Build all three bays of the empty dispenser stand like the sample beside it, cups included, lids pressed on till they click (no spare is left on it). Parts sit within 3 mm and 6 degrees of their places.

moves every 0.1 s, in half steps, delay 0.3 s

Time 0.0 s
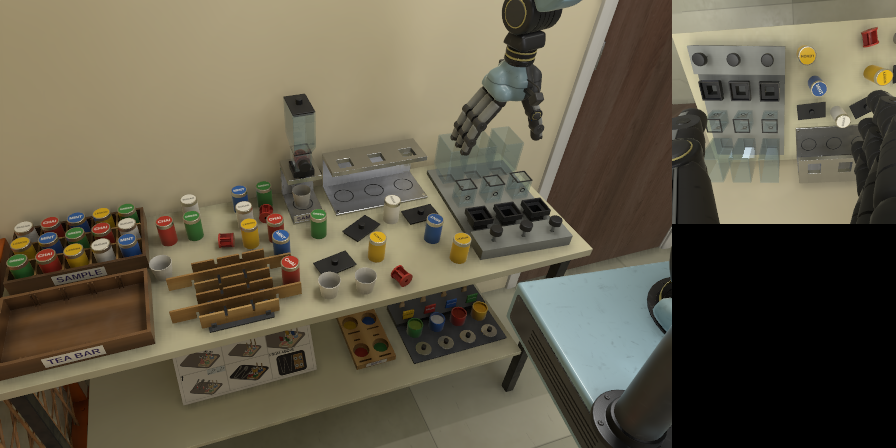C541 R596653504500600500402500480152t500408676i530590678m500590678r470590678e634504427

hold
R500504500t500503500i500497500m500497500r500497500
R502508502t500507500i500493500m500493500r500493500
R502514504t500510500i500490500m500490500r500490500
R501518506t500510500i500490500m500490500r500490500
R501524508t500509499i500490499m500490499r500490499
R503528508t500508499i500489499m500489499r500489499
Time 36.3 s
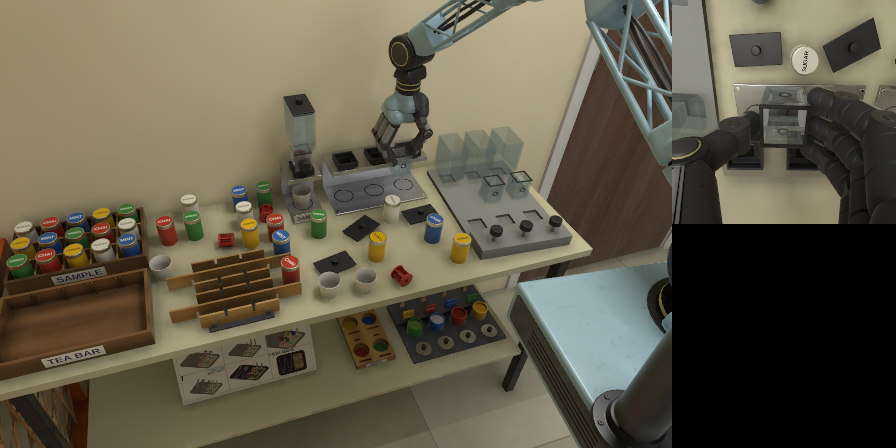C541 R544688542500600501404500472043t500466676i530531678m500533678r470530677e603550468

R399480526
R414494541502498500500
R444508543502498500500
R471514538
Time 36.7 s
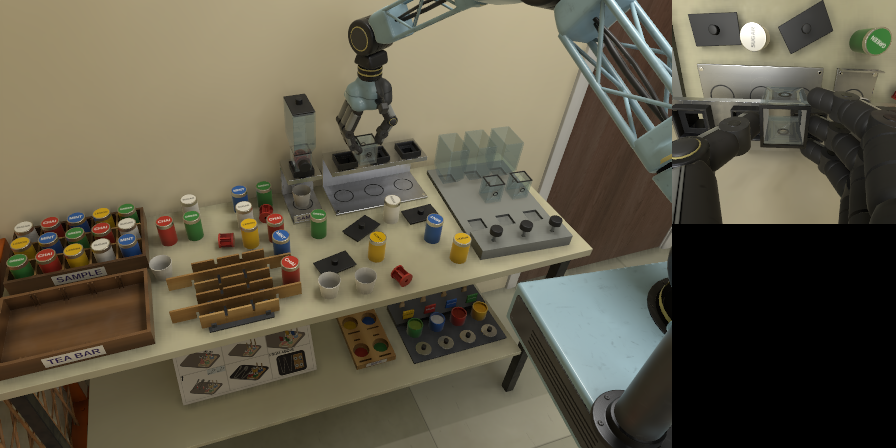C541 R521680543500600500404500470043t500466676i530531678m500533678r470530677e590555466

R492510523
hold
hold
hold
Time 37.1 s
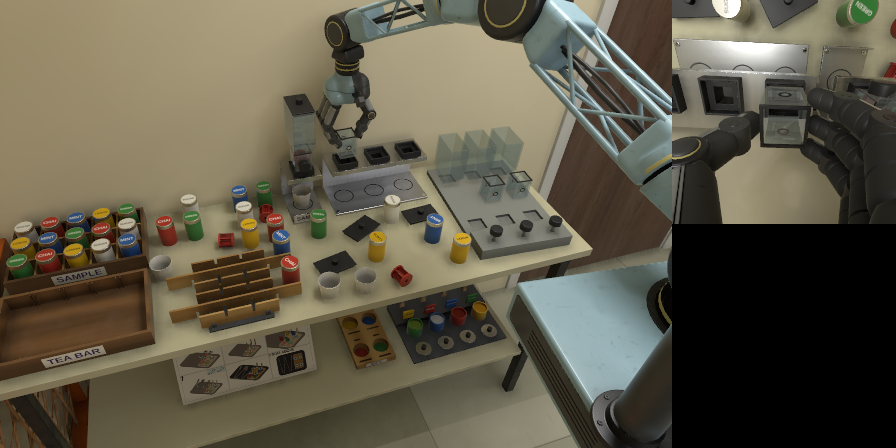C541 R510682552501600500405501470043t500466676i530531678m500533678r470530677e580570468

hold
R500504500500500502500
R500508500
R500512500498500502500
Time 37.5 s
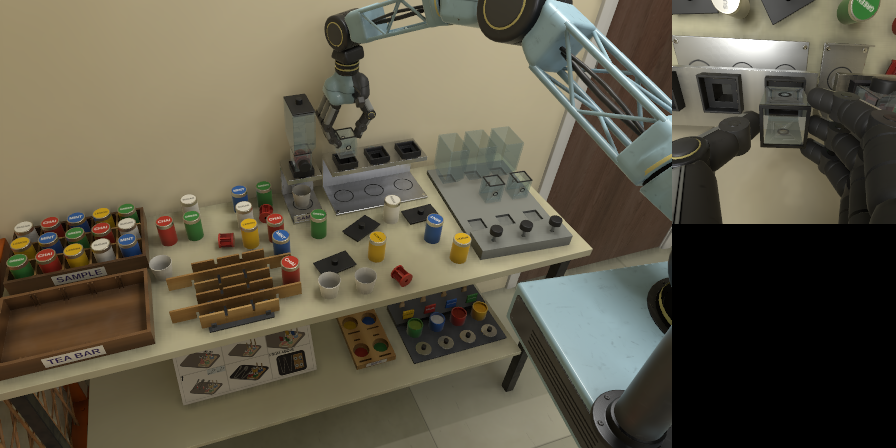C541 R510682552500600501405501469043t500466676i530531678m500533678r470530677e580571469

R500512500
R500510500
R500508500
R500510500
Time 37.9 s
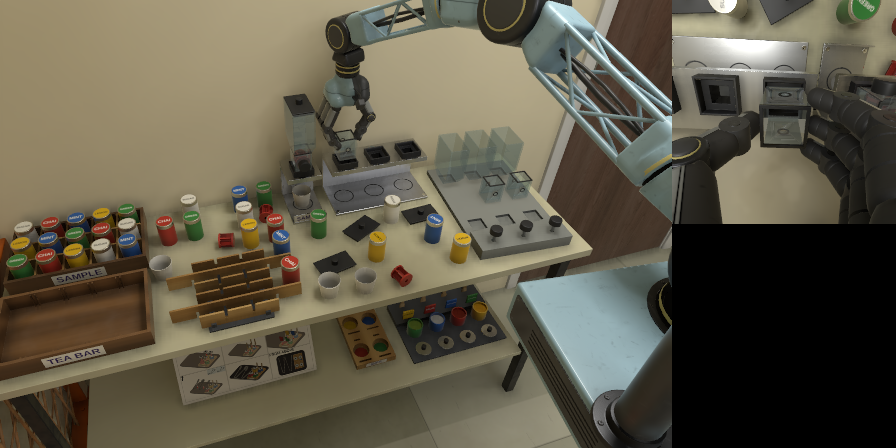C541 R510684552499600500405499469043t500466676i530531678m500533678r470530677e580572469

R502510500
R502510500
R502508500
R500510498
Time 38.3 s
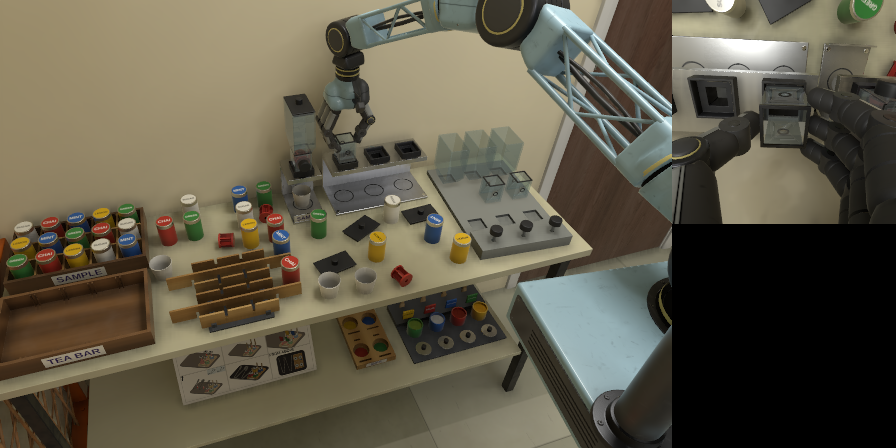C541 R510686552499600500405499469043t500466676i530531678m500533678r470530677e580573470

R500510498
R500510498
hold
hold
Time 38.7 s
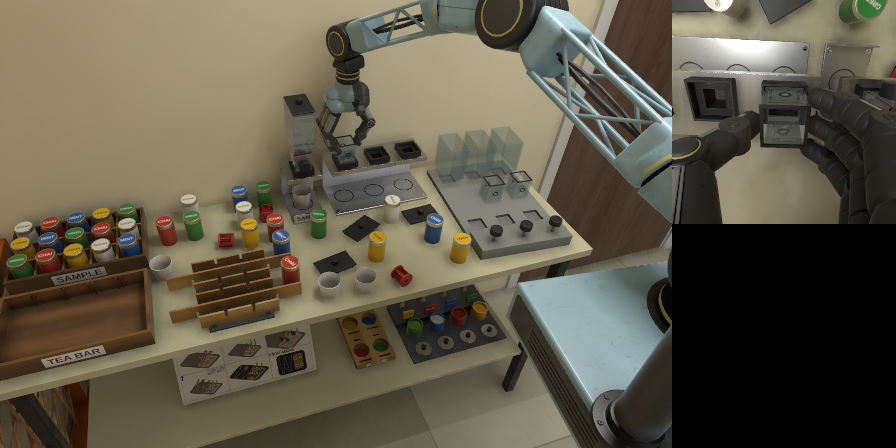C541 R510689552499600500405499469043t500466676i530531678m500533678r470530677e580574470

Rt500507499i500497500m500494499r500498500
Rt500502500i500499500m500498500r500499500
Rt500499500i500501500m500501500r500501500
hold
Rt500499500i500501500m500501500r500501500
Rt500499500i500501500m500501500r500501500
Rt500497500i500503500m500503500r500504500
Rt500494500i500506500m500505500r500507500
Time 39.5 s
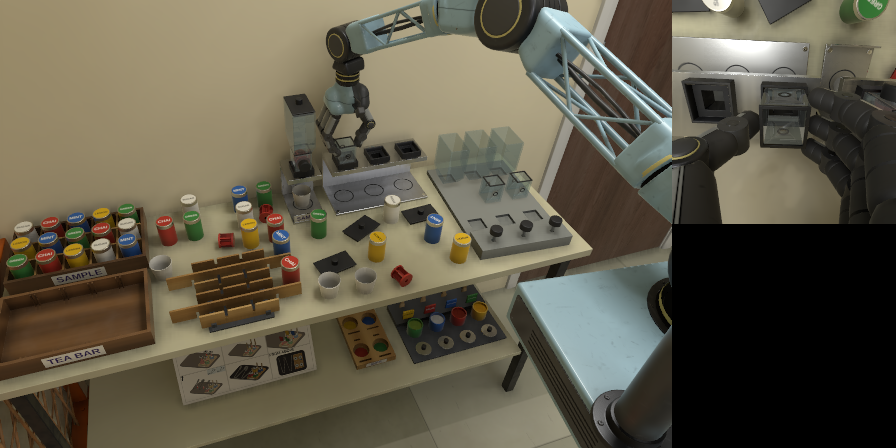C541 R510689552499600500405499469046t500464676i530532678m500534678r470531678e580575470

hold
Rt500497500m500502500
R500496500
R500476500
R504456498
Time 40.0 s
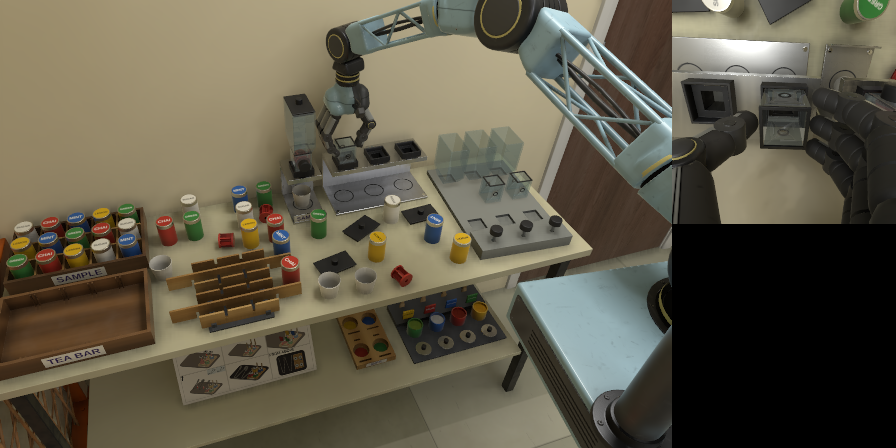C541 R510690552499600500405499469054t500460676i530537678m500538678r470537678e580575470

R526448498
R552456498t500501500i500499500r500499500
R582476501498502500500
R598496498
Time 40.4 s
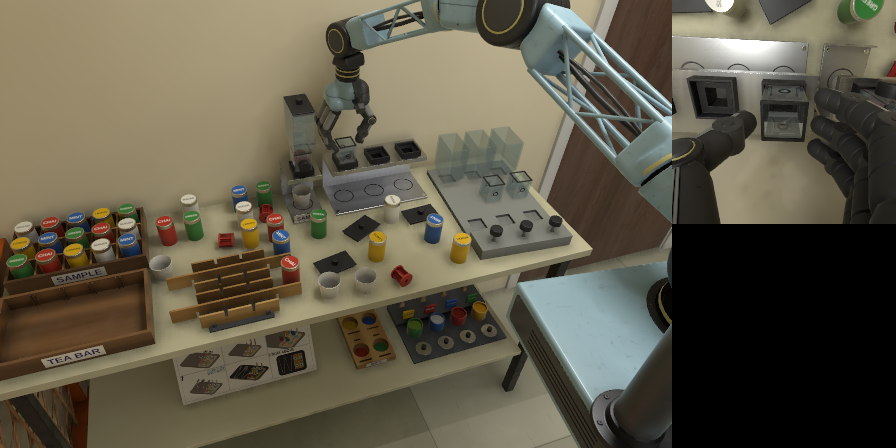C541 R510685552499600500405499469056t500459676i530538678m500538678r470538678e581572469

R613510498498502500500
R619514498500502500500
R623516498500502500500
R625520499
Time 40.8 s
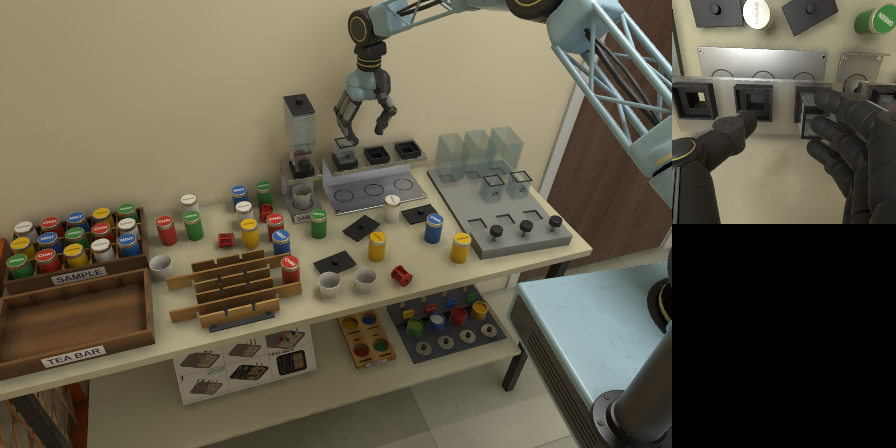C541 R526680551499600500405499470055t500460676i530538678m500538678r470538678e591560469

R625522499498502500500
R625522497498504500500
R625520497
R625520497500502498500
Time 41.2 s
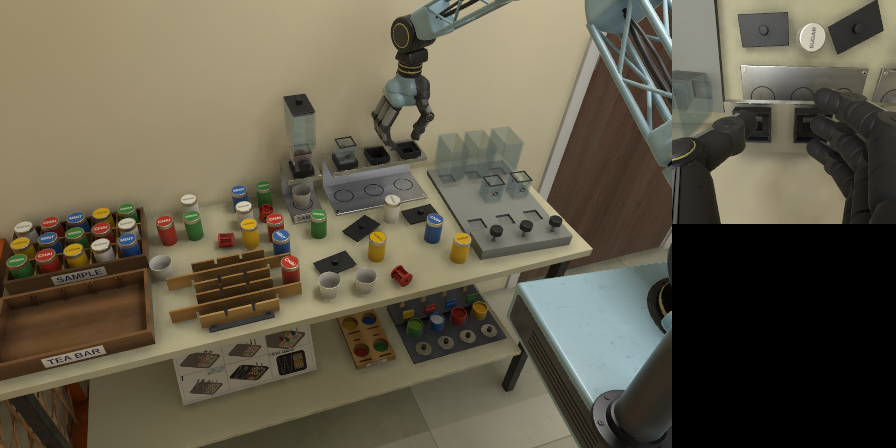C541 R551683551499600500404499471055t500460676i530537678m500538678r470538678e606551469

R625522499500502498500
R623524498
R621530498498502500500
R619538498
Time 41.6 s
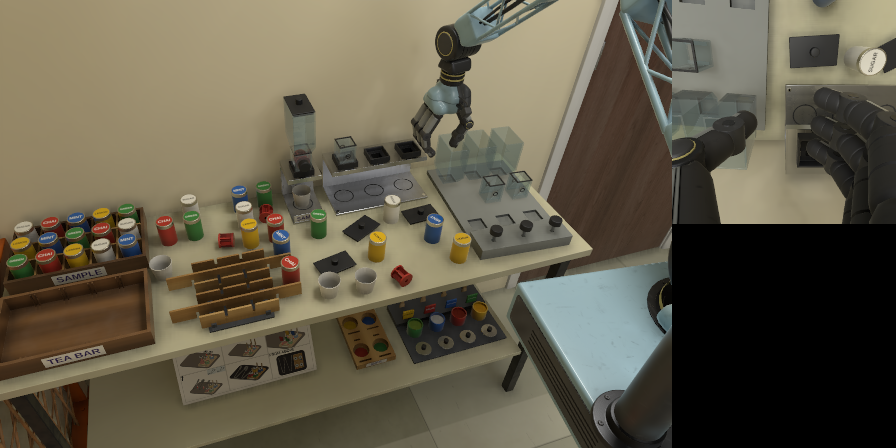C541 R578688550499600500404499473055t500460676i530537678m500538678r470538678e621547470

R608550499500504500500
R591558498
R556556499
R526548498
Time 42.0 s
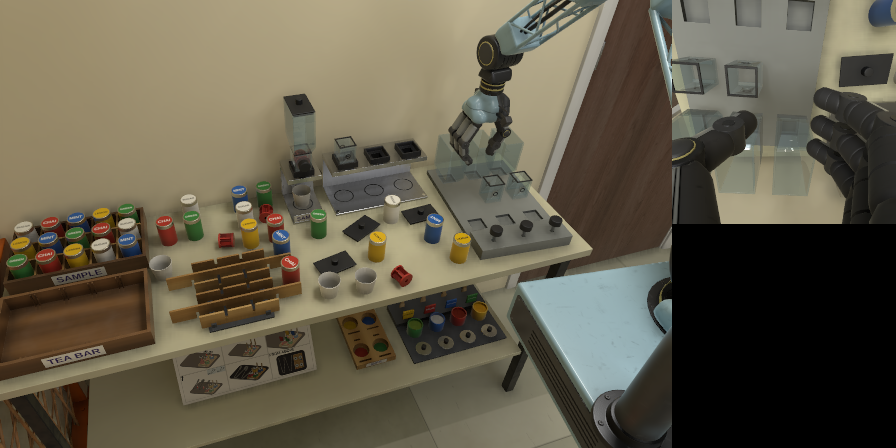C541 R604694550499600499403499474055t500460676i530537678m500538678r470538678e635547470

R506528501
hold
hold
hold
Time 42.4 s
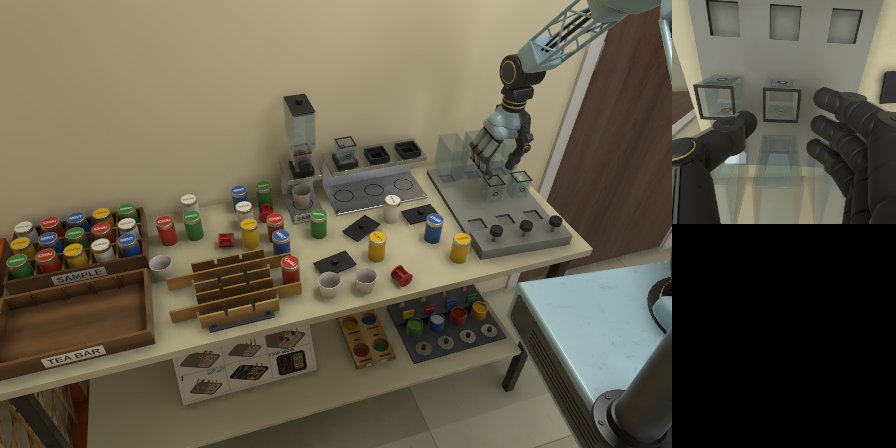C541 R617706550499600499403499476055t500460676i530537678m500538678r470538678e643553473

R502514500500502498500
R502530500
R502538500
R502536500
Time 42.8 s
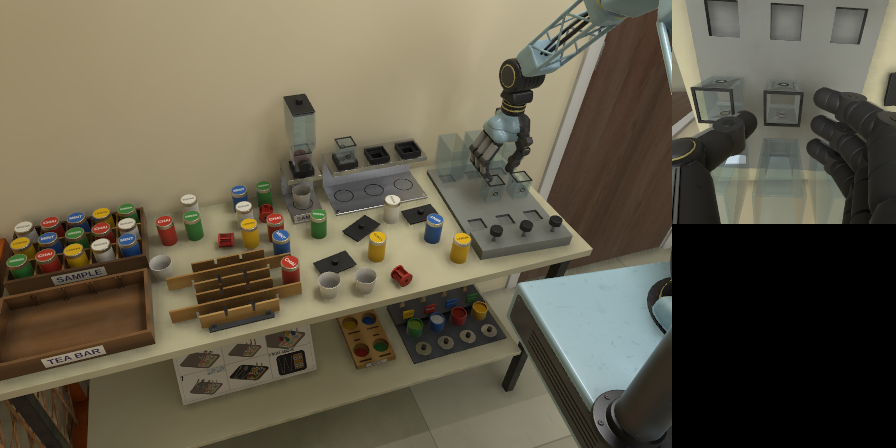C541 R617707550499600500403499476055t500460676i530537678m500538678r470538678e642554474

R500532500
R498526500t500502500i500498500m500498499r500499500
R500516500t500505500i500495500m500494499r500495500
Rt500508500i500492500m500491500r500492500
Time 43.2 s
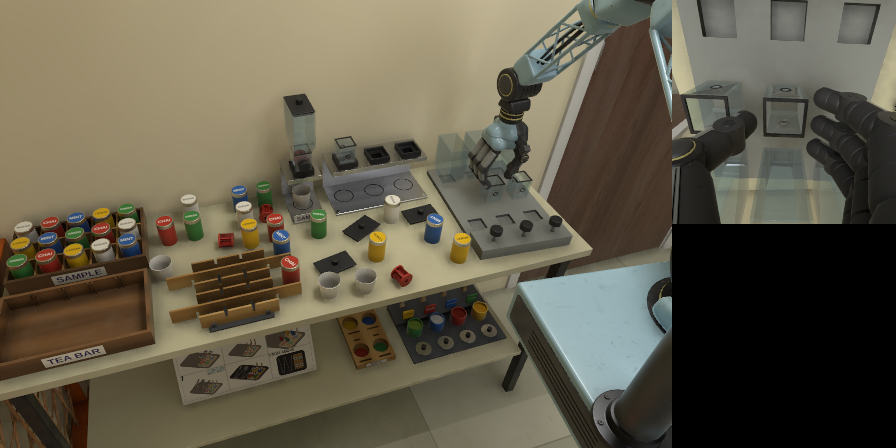C541 R618714550500600499403500477055t500460676i530537678m500538678r470538678e641558476

Rt500511500i500490500m500489500r500490500
Rt500504500i500499500m500498500r500498500
Rt500503499m500500499r500501500
Rt500507497i500500499m500498498r500500499
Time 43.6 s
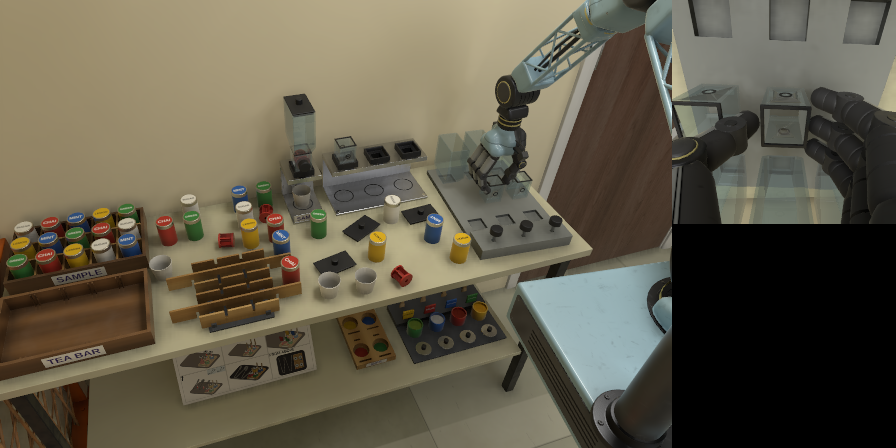C541 R618718550500600499403500477047t500464676i530533678m500534678r470534678e641561477

Rt500509497i500497499m500495499r500497499
R498496500i500496499
R494482497t500508498i500494499m500492499r500494499
R488464497
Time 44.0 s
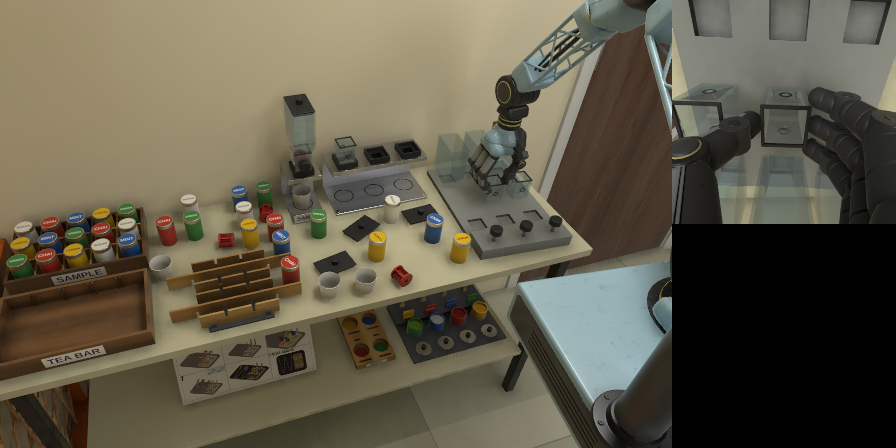C541 R618718550500600500403500477044t500466676i530532678m500534678r470532678e641561477

R465450491r500495499
R441444485500498500500
R419444481
R411448480500498498500
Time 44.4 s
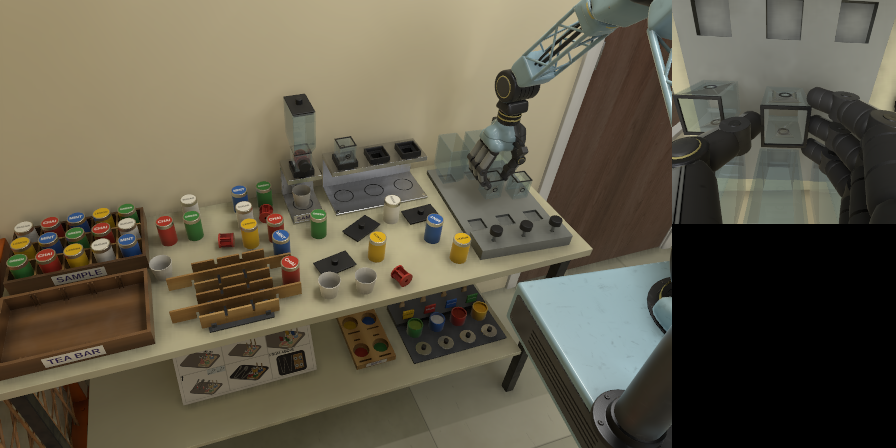C541 R616713550500600500403500477043t500467675i530531678m500533678r470531678e640558476

R402452478
R394450477500498500500
R392450475500496500500
R390450475
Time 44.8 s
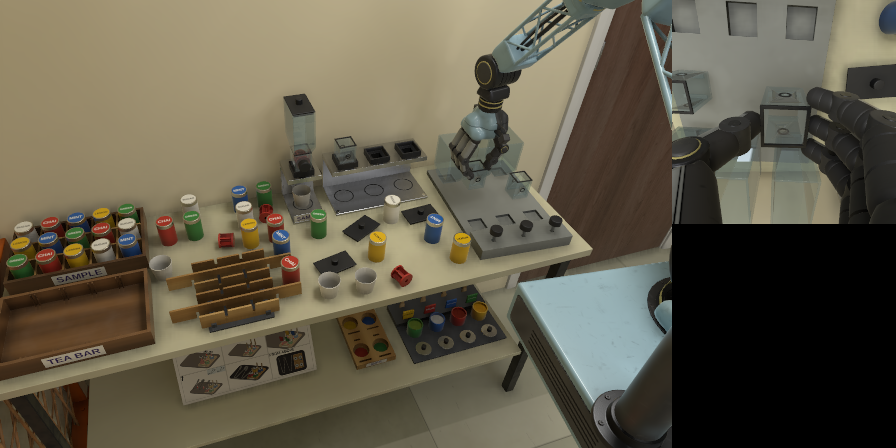C541 R598701546501600500403501475043t500466675i530530678m500533678r470531678e632550472

R390452477
R387452480500498500500
R389456489500496500500
R385460502
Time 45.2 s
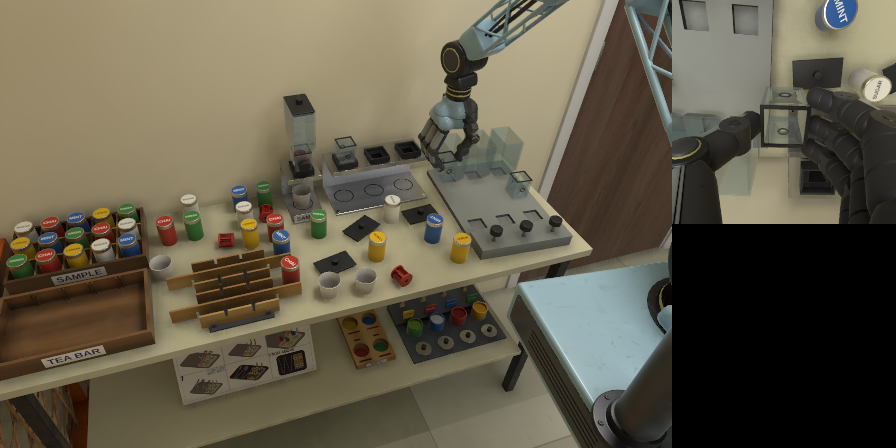C541 R575691540501600501404501474043t500466675i530530678m500533678r470531678e619543467

R389470527500498500500
R396480547500496500500
R414496571
R435506583
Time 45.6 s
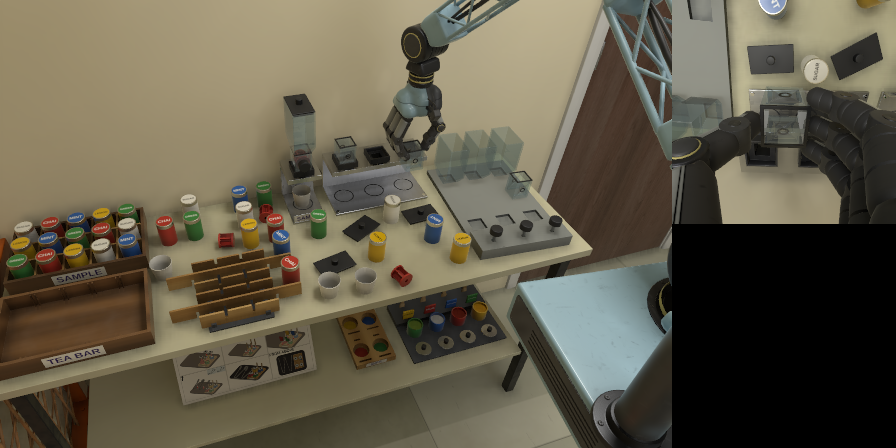C541 R551682540501600501404501472043t500466675i530530678m500533678r470531678e607542464

R462512571502498502500
R480512550
R492506525
R497502510
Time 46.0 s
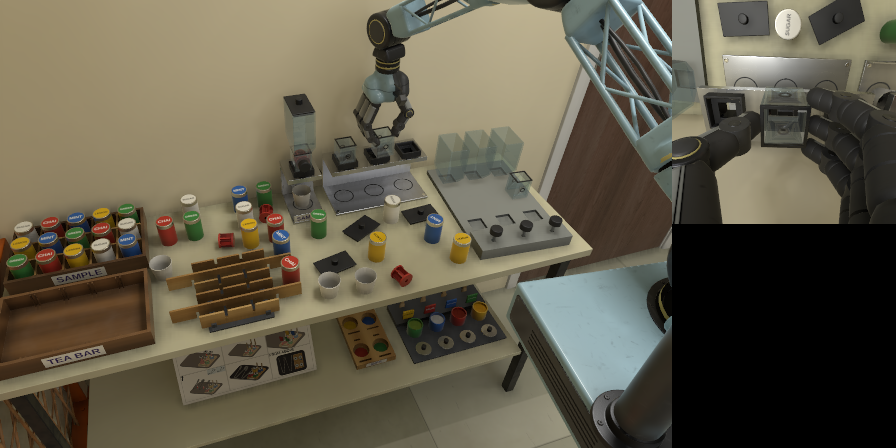C541 R534681554501600500405501470043t500466675i530530678m500533678r470531678e595557469

hold
hold
hold
hold
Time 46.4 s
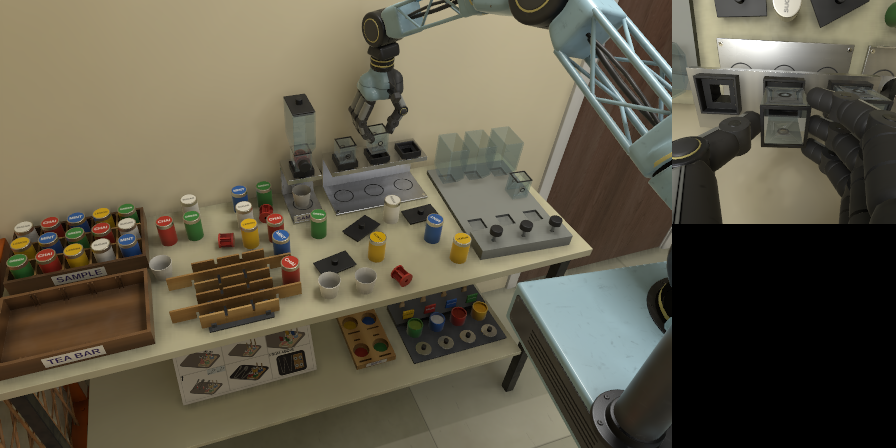C541 R532683559501600501405501469043t500466675i530530678m500533678r470531678e593565472

R502502500
R504506500498500502500
R504510500498500504500
R504510500498500504500
R502510500
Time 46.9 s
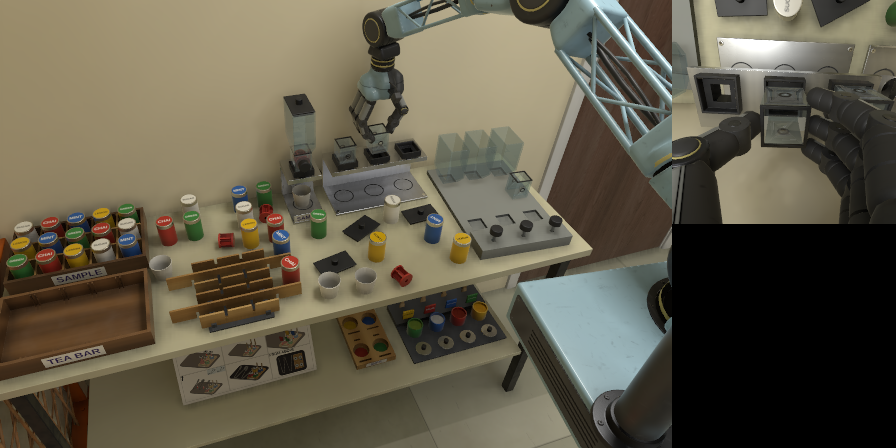C541 R533683559501600501405501469043t500466675i530530678m500533678r470531678e593565472

R500512500
R500512500
R502510500
R502510500
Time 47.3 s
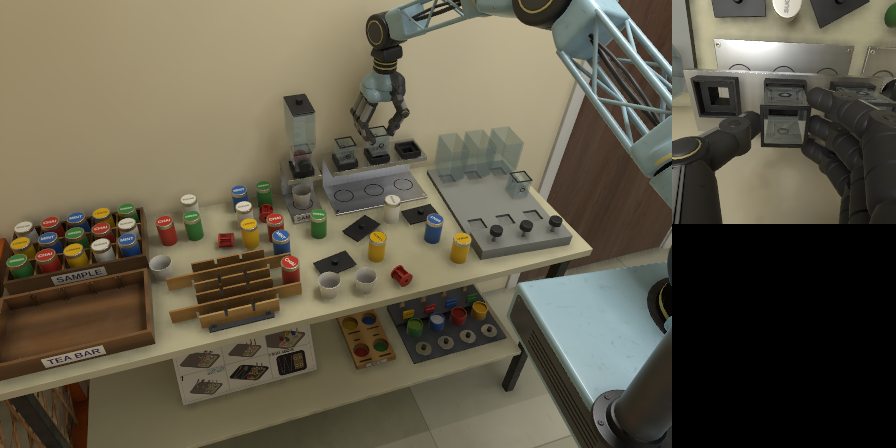C541 R533685559498600500405498469043t500466675i530530678m500533678r470531678e595566473

R500512500
R500510498
R500506498
hold
